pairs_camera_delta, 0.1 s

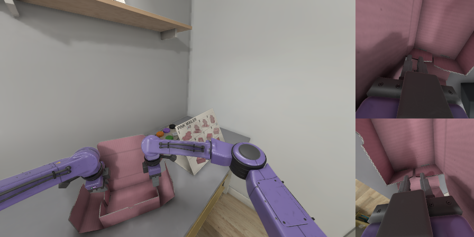R -107 293 564, -1 90 44, -31 -42 85, 29. L -330 302 531, -9 77 63, 33 62 -71, 17. Base. Camera 1389, 0 -91 -42

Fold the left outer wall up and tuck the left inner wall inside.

R: position x=+0 y=+3 z=+2 rotation rx=-0.7 ry=+0.3 rz=-0.5 grip=+1 | L: position x=-1 y=-10 z=-20 rotation rx=-2.4 ry=-5.7 rz=-6.7 grip=+21 | base forward=+0 left=+0 turn_left=+0.0
